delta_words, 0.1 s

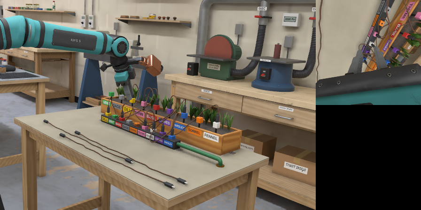R -99 294 1481, 27 91 31, 11 -35 93, 29. Camera 505, 1 22 98, 100 -6 0

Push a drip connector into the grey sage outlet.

R left 57 down 7 away 15 cw 8 tipleft 10
